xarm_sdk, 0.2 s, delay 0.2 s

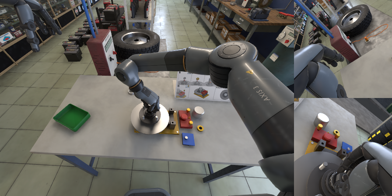R 495 -31 989, -1 2 -100, -44 -90 -2, 15, tips 18 33 123, 25 63 124, 6 65 125, -14 43 57. L 529 297 1316, 0 0 -100, -100 0 0, 96, tips 17 13 122, 29 -106 123, 6 -107 125, -18 -107 121. Head -2 49. Camera 128 -2 1478, 66 -2 -75, -4 -100 0
right.set_servo_cartesian([494.5, -30.7, 988.5, -179.0, 1.0, -26.0])
right.set_gripper_position(134)
right.move_thumb(17.6, 32.7, 122.5)
right.move_index(25.0, 63.5, 123.9)
right.move_middle(5.6, 65.2, 124.5)
right.move_ring(-13.5, 42.5, 56.8)
left.set_servo_cartesian([528.9, 296.9, 1316.4, 180.0, 0.0, -90.0])
left.set_gripper_position(850)
left.move_thumb(16.9, 12.7, 121.9)
left.move_index(29.1, -106.0, 123.5)
left.move_middle(5.6, -106.9, 124.6)
left.move_ring(-18.0, -107.0, 121.0)
head.move(-2.1, 48.8)

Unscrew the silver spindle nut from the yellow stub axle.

right.set_servo_cartesian([494.7, -30.4, 987.4, -179.0, 0.3, 22.8])
right.set_gripper_position(3)
right.move_thumb(16.7, 52.7, 114.5)
right.move_index(24.1, 54.2, 121.0)
right.move_middle(5.6, 52.1, 119.5)
right.move_ring(-13.3, 41.7, 57.5)
left.set_servo_cartesian([529.2, 297.0, 1316.2, 179.9, 0.0, -89.9])
